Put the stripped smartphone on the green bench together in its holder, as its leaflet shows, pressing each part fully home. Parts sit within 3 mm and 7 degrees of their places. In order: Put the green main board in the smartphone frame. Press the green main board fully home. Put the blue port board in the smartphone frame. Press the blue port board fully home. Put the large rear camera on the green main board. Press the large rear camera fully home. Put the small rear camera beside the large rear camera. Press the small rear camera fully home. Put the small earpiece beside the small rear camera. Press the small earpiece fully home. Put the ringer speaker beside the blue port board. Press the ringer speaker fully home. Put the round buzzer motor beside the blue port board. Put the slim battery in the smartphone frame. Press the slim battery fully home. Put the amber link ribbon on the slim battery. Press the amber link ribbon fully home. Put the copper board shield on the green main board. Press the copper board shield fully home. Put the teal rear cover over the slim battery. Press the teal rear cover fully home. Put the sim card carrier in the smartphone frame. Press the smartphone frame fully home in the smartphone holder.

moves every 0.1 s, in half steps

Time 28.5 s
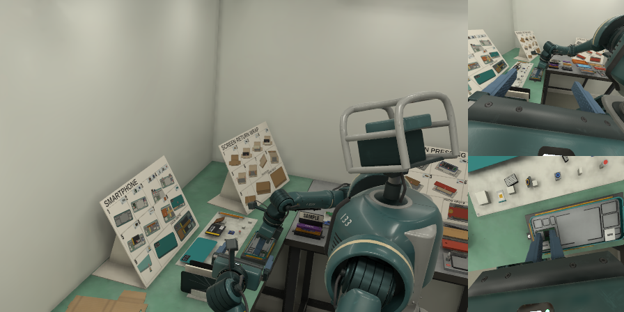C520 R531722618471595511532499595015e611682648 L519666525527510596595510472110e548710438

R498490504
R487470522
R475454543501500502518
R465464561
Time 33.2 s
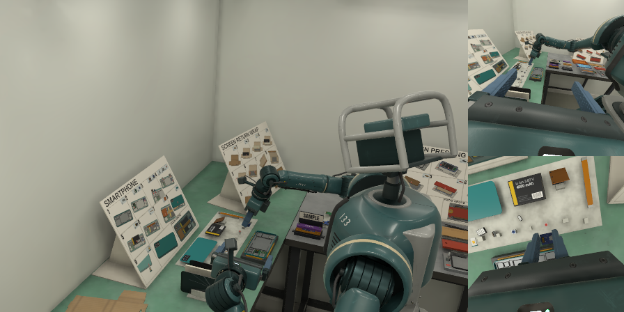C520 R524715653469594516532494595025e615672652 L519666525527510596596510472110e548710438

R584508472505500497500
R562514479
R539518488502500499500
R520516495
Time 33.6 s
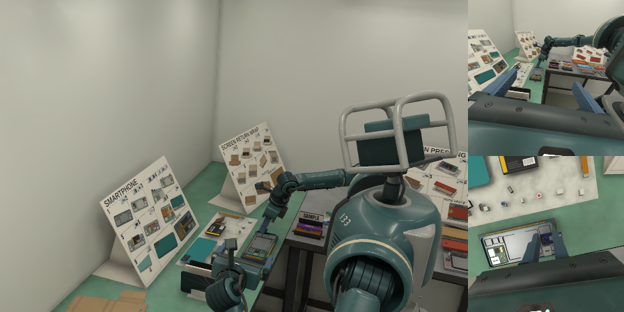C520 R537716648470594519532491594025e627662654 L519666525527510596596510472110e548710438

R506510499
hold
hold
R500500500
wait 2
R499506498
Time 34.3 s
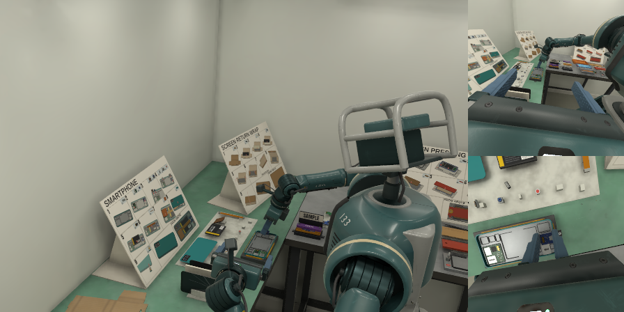C520 R539718648471594519532491594025e628661654 L519666525527510596596510472110e548710438

R499510498
R500510500
R500508500
R500506500
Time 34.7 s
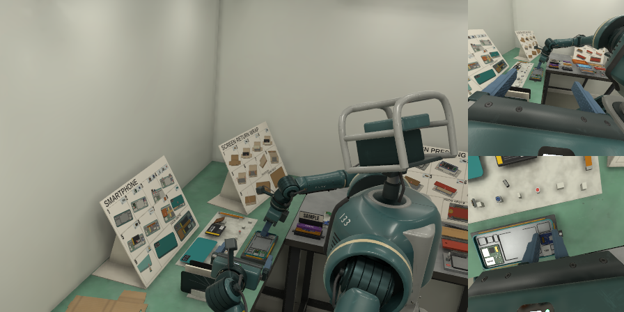C520 R538720648471594519532491594025e627662654 L519666525527510596596510472110e548710438

R500504500
hold
R500502500500500500510
R500500500500500500505
hold
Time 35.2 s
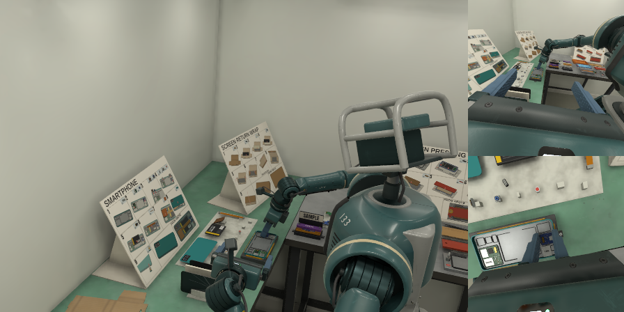C520 R538721648471594519532491594025e627662654 L519666525527510596596510472110e548710438

hold
hold
hold
hold
R500496500
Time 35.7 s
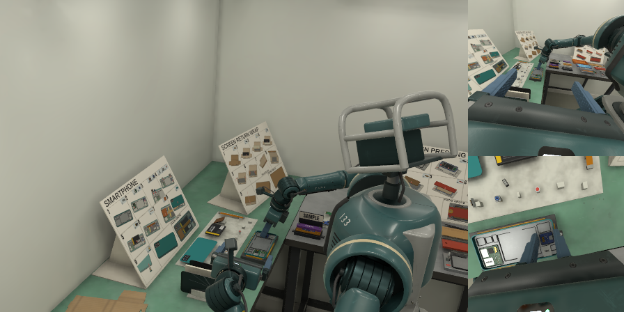C520 R538721648471594519532491594030e627662654 L519666525527510596596510472110e548710438

R500492500
hold
R500498500
hold
hold
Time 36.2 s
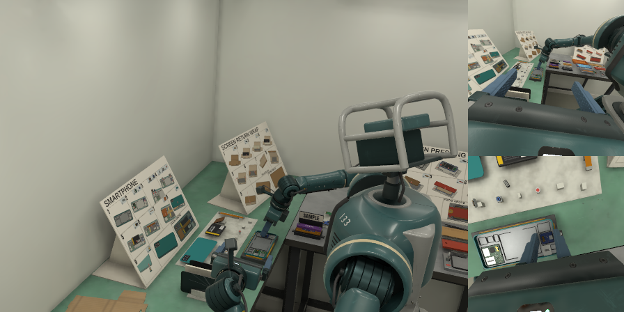C520 R538720648471594519532491594030e627662654 L519666525527510596596510472110e548710438

R498500501490500499500
R496502500481500500471
R496500500487500501500
hold
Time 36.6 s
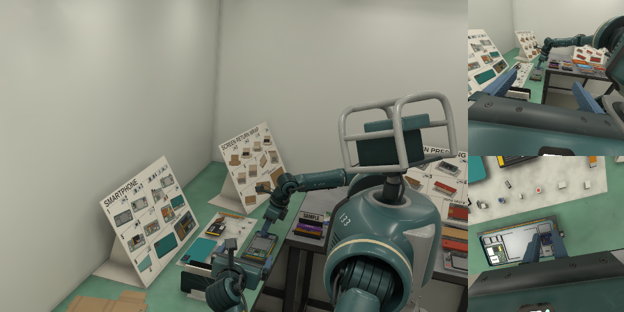C520 R538720648470595511532499595019e628661654 L519666525527510596596510472110e548710438

hold
hold
R501502502
hold
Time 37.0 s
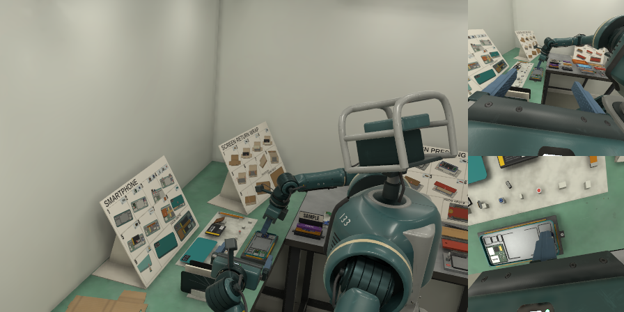C520 R538720648470595511532499595000e628661654 L519666525527510596596510472110e548710438

R500506500499500498500
R500510500
R500514500
R498518501
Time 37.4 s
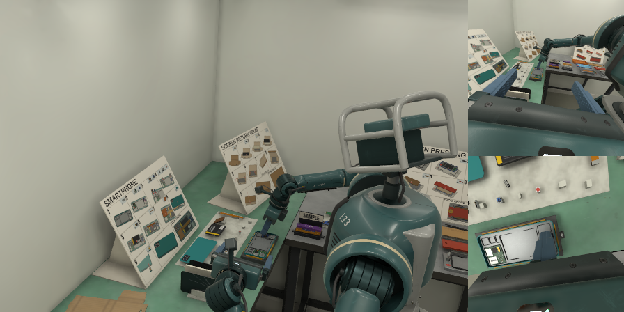C520 R538721648471595511532499595000e627662654 L519666525527510596596510472110e548710438

R497522499
R497526499
R498526501
R497528502
hold
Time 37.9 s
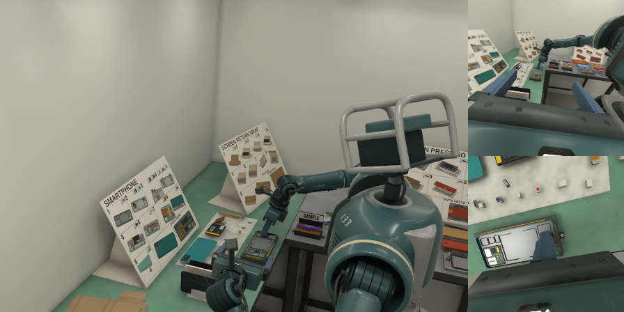C520 R538722648471595511532499595000e627663654 L519666525527510596595510472110e548710438

hold
R500508500
R499488498497502499522
R495474496497514499500
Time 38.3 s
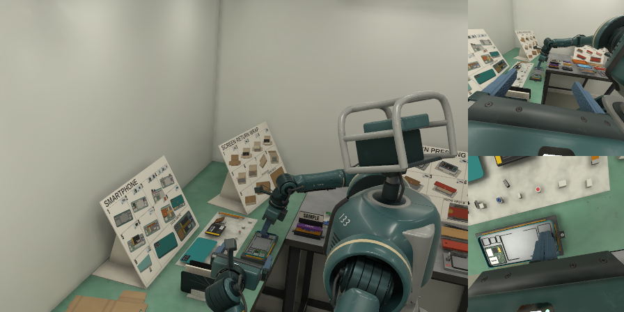C520 R538720648472595511534500594004e627662654 L519666526527510596596510472110e548710438

R490468492497528499500
R486478488496534498500
R484488489496536498500
R485492491496536498500
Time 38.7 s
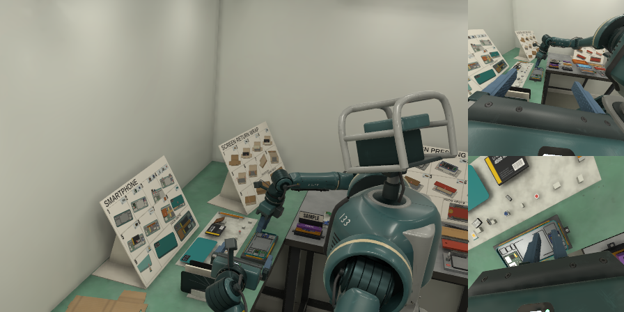C520 R535716646476596515557502582022e622668653 L519666525527510596596510472110e548710438

R484494489499536498500
R484494489499536498500
R484496489499536498500
R483496487499536498500
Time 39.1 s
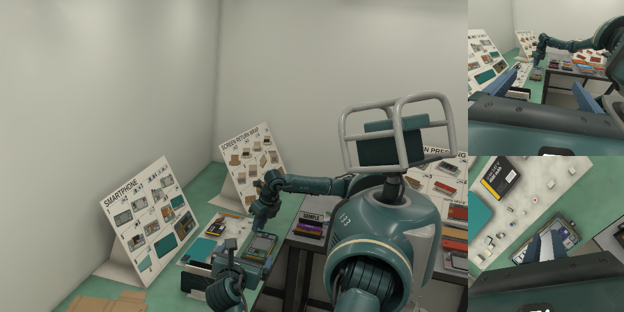C520 R531715643482596519577502564022e614675651 L519666525527510596596510472110e548710438

R482498485499536498500
R480498486502536499500
R480498486504536500500
R480498486504536500500
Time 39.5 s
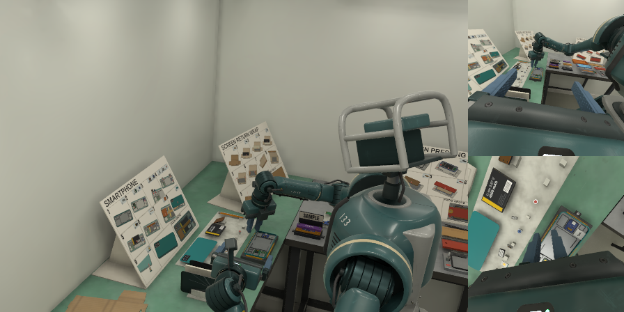C520 R527714640488596525592501540022e604680648 L519666525527510596596510472110e548710438

R479500485504536500500e453504489
R478500483507534500500e453494491
R478500483509534499500e449494489
R475502482511534498500e445494487
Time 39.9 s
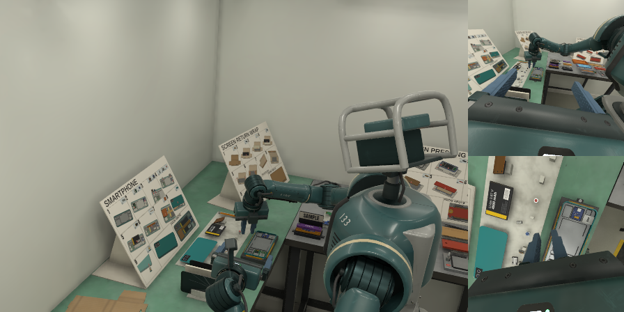C520 R522714637496595532599499514022e593681645 L519666525527510596596510472110e548710438

R472502482513534499500e442492482
R471502480516532500500e440490478
R470502478521528499500e436478480
R469504477524526497500e431458483
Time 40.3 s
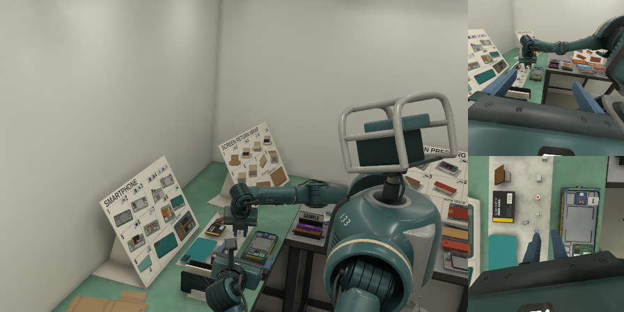C520 R516715632506589544600497491022e580678641 L519666525527510596596510472110e548710438

R469504477527524498500e429448480
R469506477530518496500e428448471
R470508478532514495500e426454459
R471510480532510495500e430462451
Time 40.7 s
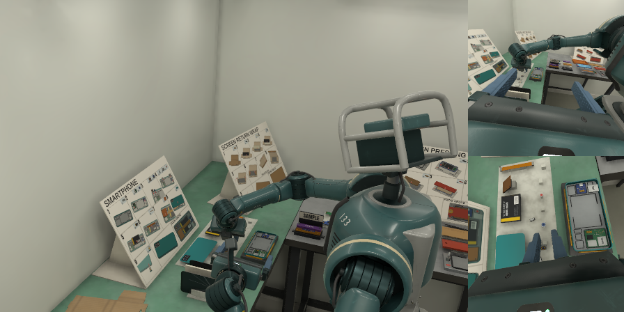C520 R510716628516579560597497478022e564667635 L519666525527510596596510472110e548710438

R475514482530506496500e441474449
R483518487523502495500e457486456
R490520492514500496500e471490468
R495516496506500499500e485490483
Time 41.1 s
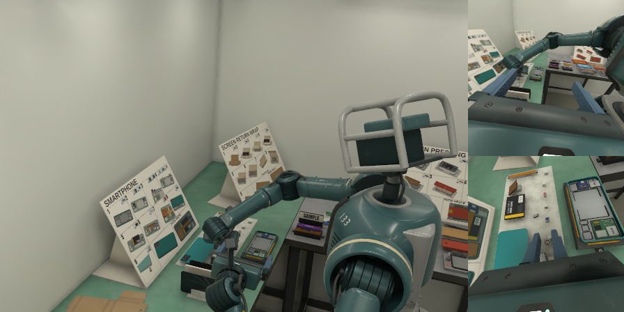C520 R506720625521566573597498474022e554663625 L519666525527510596596510472110e548710438

R497508499e491492494
R500504500e493490497
Re497490499
hold
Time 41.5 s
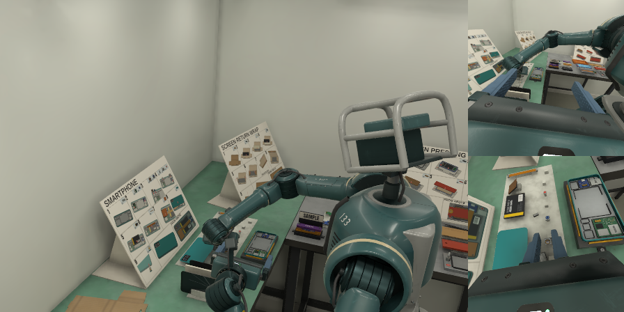C520 R505721625520566573597498474022e552661624 L519666525527510596596510472110e548710438

Re497492499
hold
hold
hold
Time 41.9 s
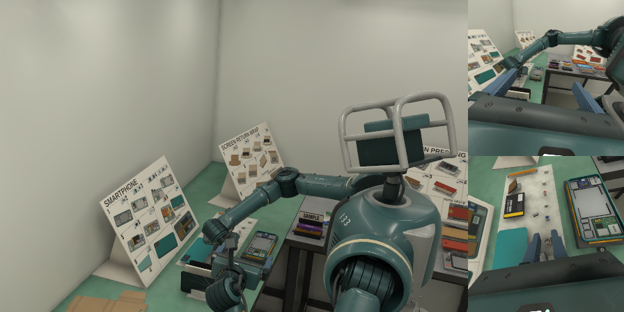C520 R506721625520566572597498474022e552660624 L519666525527510596596510472110e548710438

R499490498494500501500e501488506
R498480497485500502500e509470518
R498480497475498506500e514466527
R497486495469498507500e523474533
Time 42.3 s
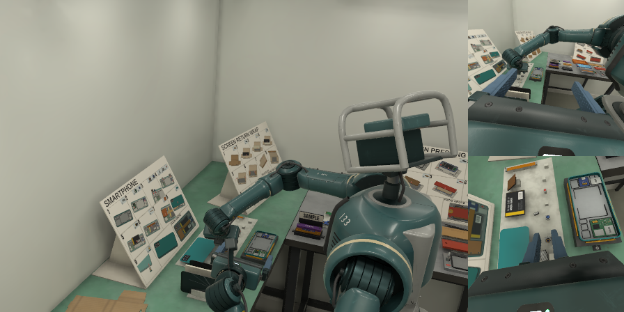C520 R505718624518573565597498475022e554655628 L519666525527510596596510472110e548710438

R496492493466498506500
R494494494465498507500
R494496494463498508500
R496498493463498508500
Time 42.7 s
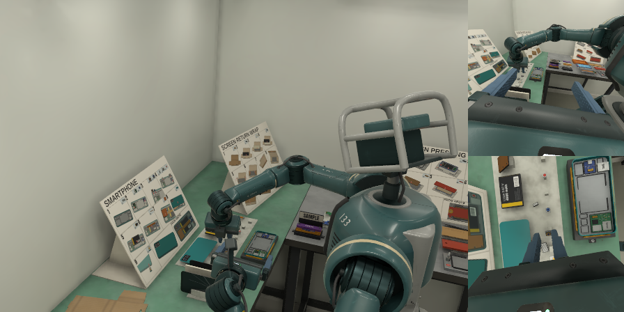C520 R504716622511591541598498478022e560653635 L519666525527510596596510472110e548710438

R496500493465498507500
R496502493465498507500
R495502491465498507500
R495502491465498507500
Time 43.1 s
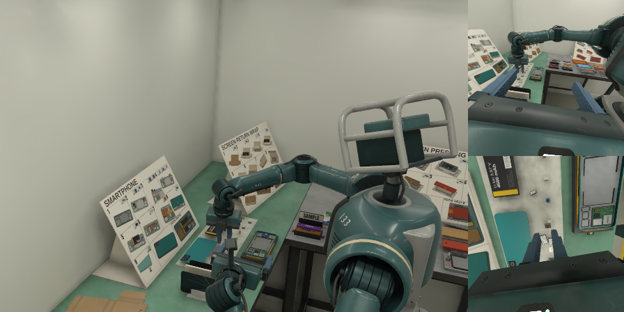C520 R503716621505599516598499480022e567654641 L519666525527510596596510472110e548710438

R496502493465498507500
R495504496463498508500
R495506496465498507500
R495510496469498507500
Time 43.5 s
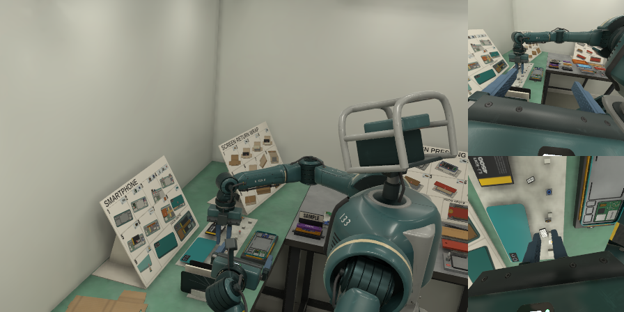C520 R502717620499600492598499482022e574657645 L519666525527510596596510472110e548710438

R497514495477498505500
R498518497483500503500
R498514497
R500508500
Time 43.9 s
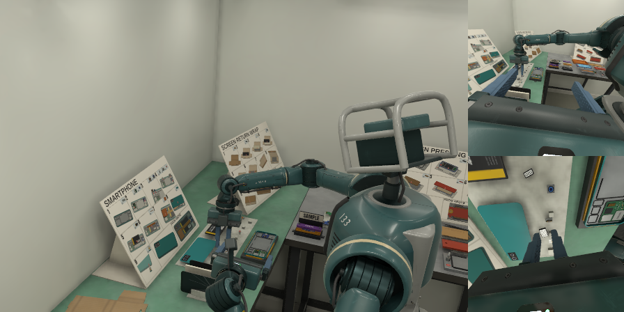C520 R501720619496598480598500482022e576660645 L519666525527510596596510472110e548710438

R502504499
hold
R500502500
hold
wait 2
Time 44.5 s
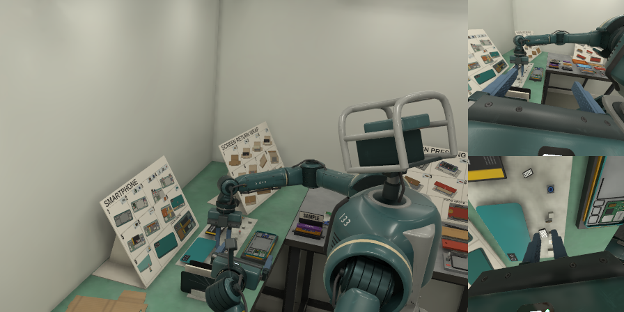C520 R501721619496598480598500482022e576660645 L519666525527510596596510472110e548710438

R500480500
R500460500504500500540
R499452498515500498540
R500458496526500496540
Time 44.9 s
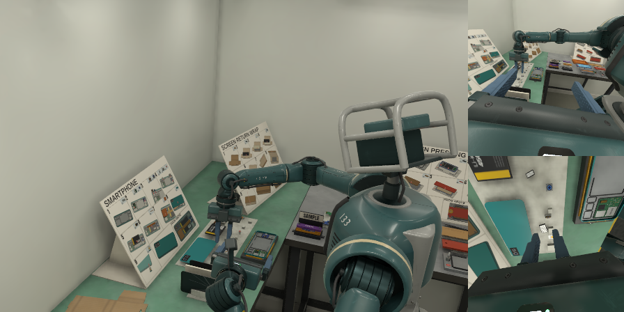C520 R501714619497599485598500482031e575657646 L519666525527510596596510472110e548710438

R499472494532500495540
R500486496534500494535
R500496496534500494500
R499498494535500495500
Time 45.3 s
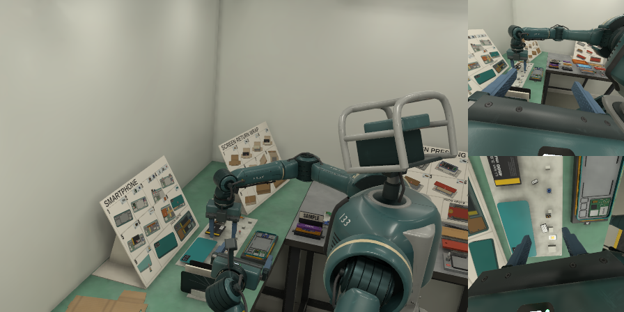C520 R501710618501600506598500482062e569653642 L519666525527510596596510472110e548710438

R499500494532500495500
R498500497529500494500
R499502498523500495500
R499502498515500498500
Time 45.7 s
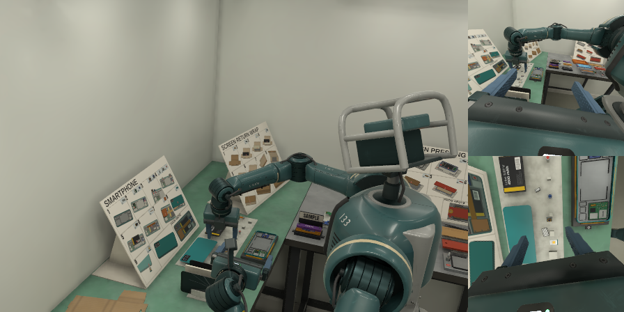C520 R501710617506595530598500482075e562651637 L519666525527510596596510472110e548710438

R502504499509500499500
R500504500
R500504500
hold
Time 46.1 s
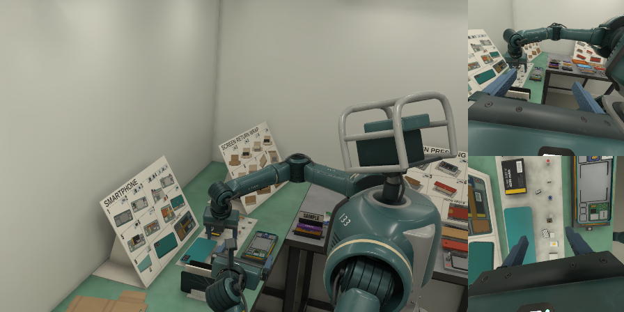C520 R501711617506594534598500482075e561651636 L519666525527510596596510472110e548710438

hold
hold
hold
R503496505506502499500
R507492512512504497460
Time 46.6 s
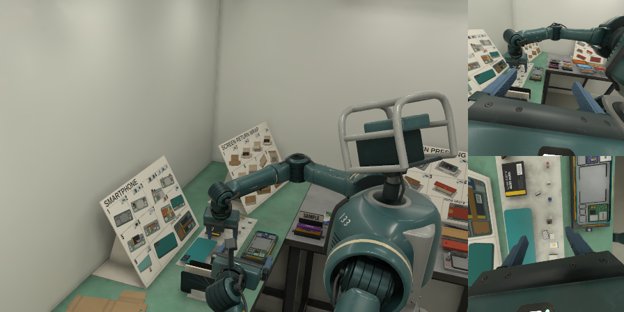C520 R501711618507593537598500481073e561651636 L519666525527510596596510472110e548710438

R511494519518506496460
R512504523523508495460
R512524523525508494462
R511544519521508496500
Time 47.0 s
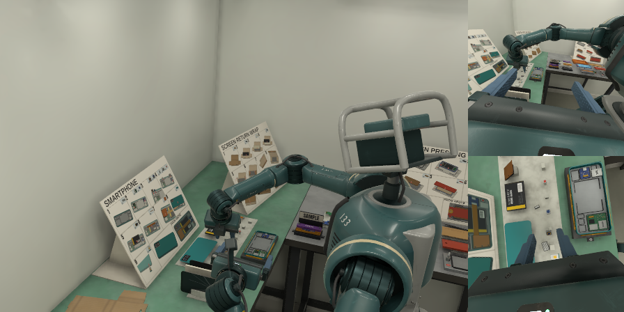C520 R504714622513585551597499475037e559651634 L519666525527510596596510472110e548710438

R509546511512504497500
R503538505
R501522502
R500510500
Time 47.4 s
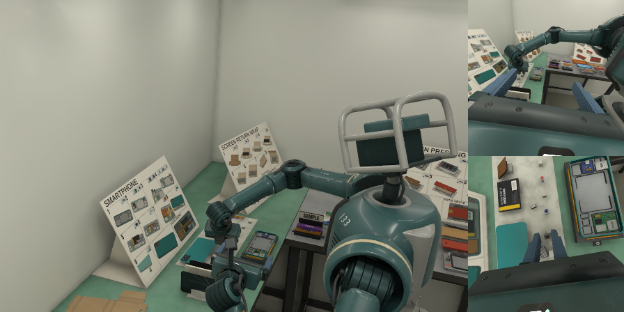C520 R505720623515583553597500474022e558655632 L519666525527510596596510472110e548710438

R500504500
hold
hold
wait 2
R500510500
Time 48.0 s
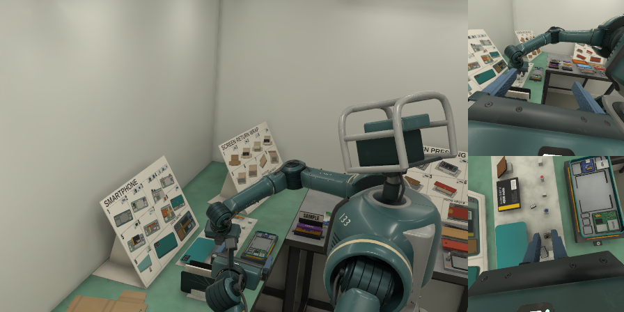C520 R505721623514583553597500474022e558656632 L519666525527510596596510472110e548710438

R500520500503502501500
R500524500
R500520500500500500500
R500514500
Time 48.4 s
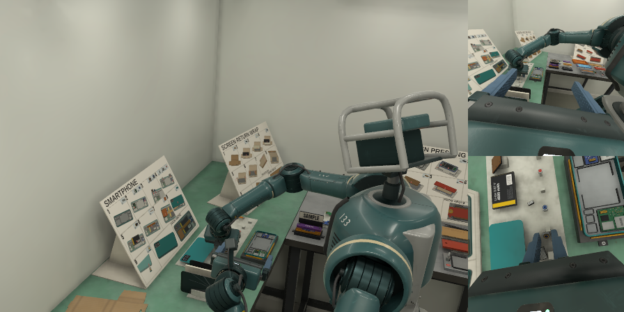C520 R505726623515583554596500474022e557658631 L519666525527510596596510472110e548710438

hold
R500502500
R500502500500500500496
hold
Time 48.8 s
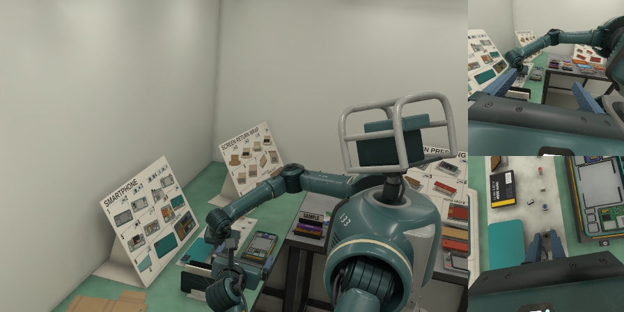C520 R505726623515583554596500474018e557659631 L519666525527510596596510472110e548710438

R502500499500500500496
hold
R500500500500500500496
hold
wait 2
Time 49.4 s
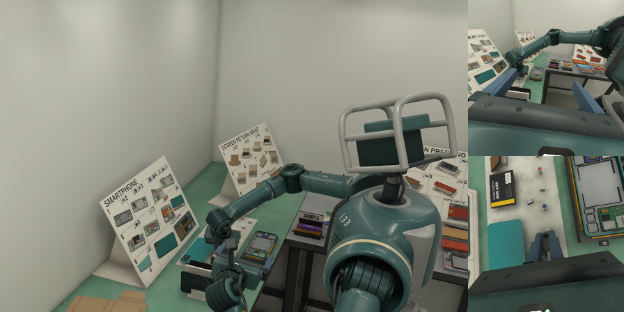C520 R505726623515583554596500474014e557659631 L519666525527510596596510472110e548710438

R502480499497496499500
R504460500496492498500
R509458499490484495500
R512470497486474492500
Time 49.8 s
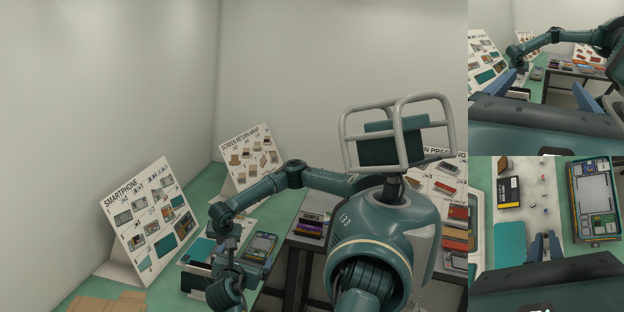C520 R506721623513584553598498478014e559655634 L519666525527510596596510472110e548710438

R514480496483468492500
R516486495482468490500
R516490495482468490500
R516494495484468489500
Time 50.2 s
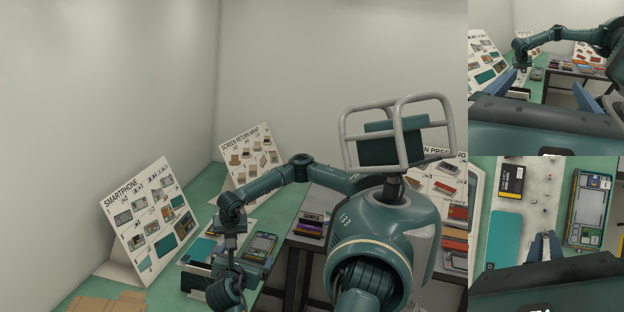C520 R509717622507590544600491502014e566652640 L519666525527510596596510472110e548710438

R516496495482468490500
R516496495482468490500
R516496495483468492500
R516498495483468492500
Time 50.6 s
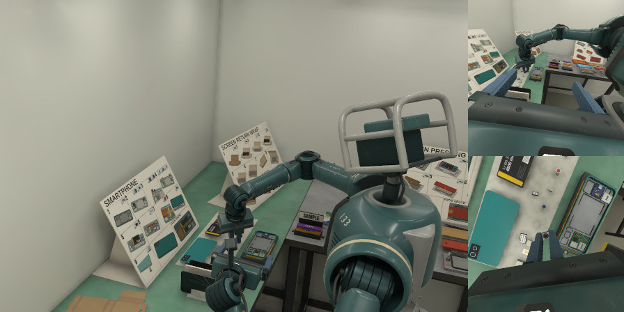C520 R512716621505594533595485528014e571651644 L519666525527510596596510472110e548710438

R516500495482468490500
R516500495482468490500
R516500495482468490500
R516500495482468490500
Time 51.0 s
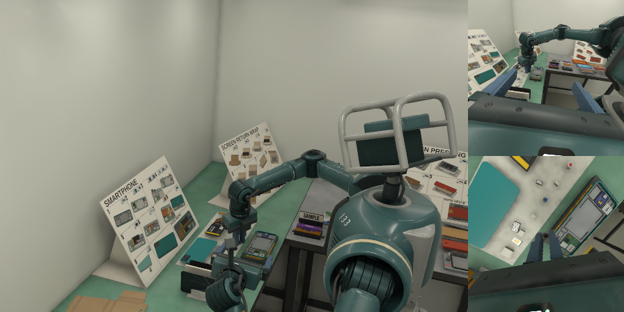C520 R516715620505598520582485555014e576651647 L519666525527510596596510472110e548710438

R514502496482468490500
R514502496483468492500
R516502495483468492500
R517502494482468490500
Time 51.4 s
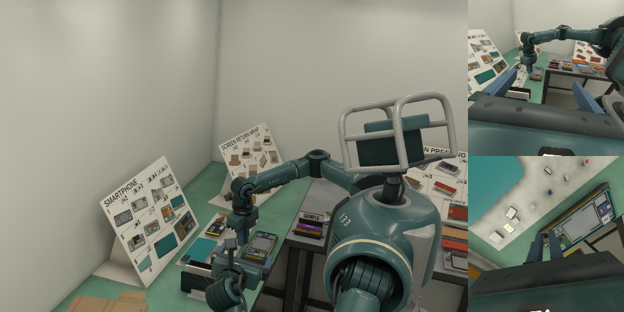C520 R519716618508599508565489575014e580651649 L519666525527510596596510472110e548710438

R516502495482468490500
R514502496482468490500
R514504496485470491500e504494502
R514506496486472492500e500498500
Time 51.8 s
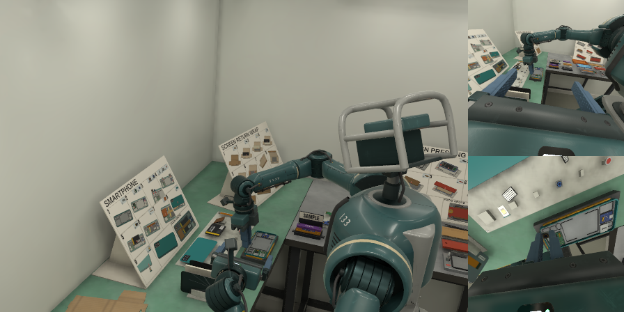C520 R523716617514599498544495590014e582652650 L519666525527510596596510472110e548710438

R510506497489478493500
R508508498492484495500
R504508500496492498500
R502508499
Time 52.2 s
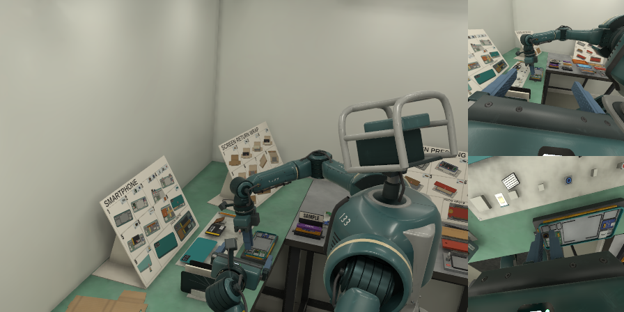C520 R524718617518598494532500595014e582652650 L519666525527510596596510472110e548710438

hold
R500502500
hold
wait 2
R500506500
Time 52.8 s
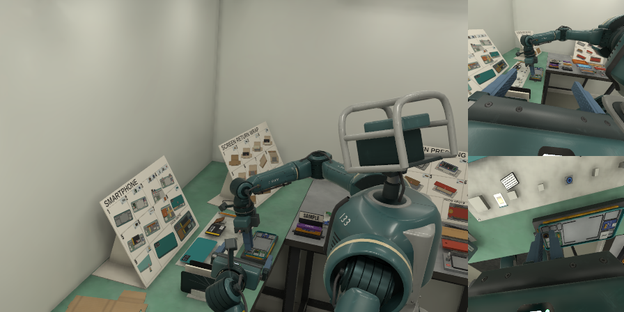C520 R524719617518598494533500595014e582653650 L519666525527510596596510472110e548710438

R500510500
R500512500
R500508500
R500506500
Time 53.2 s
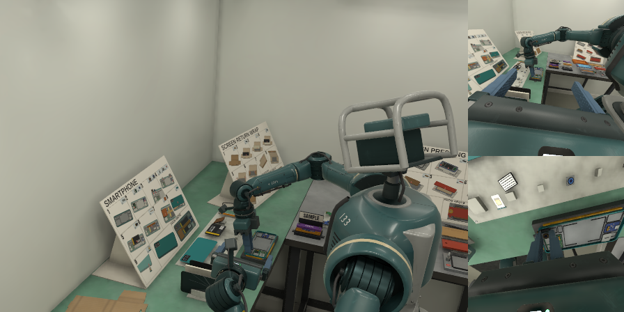C520 R524721617518598494533500595014e582654649 L519666525527510596596510472110e548710438

R500504500
hold
R500502500500500500510
R500500500500500500505
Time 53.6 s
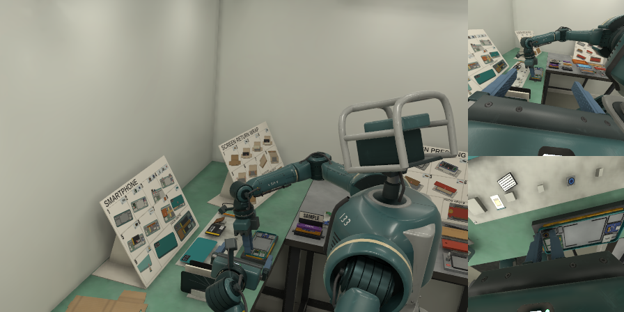C520 R524721617518598494533500595020e581654649 L519666525527510596596510472110e548710438

hold
hold
hold
R500492500
R500486500
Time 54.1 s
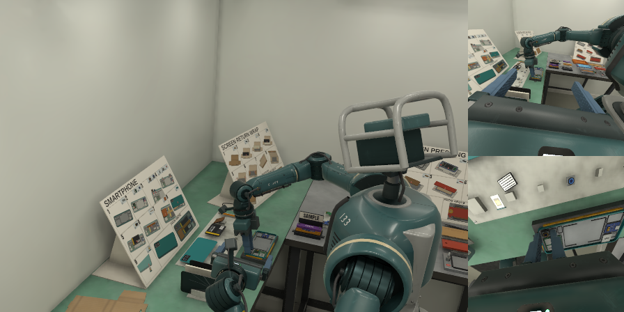C520 R524721617518598494533500595019e582654649 L519666525527510596596510472110e548710438

R500490500
R500496500
hold
hold
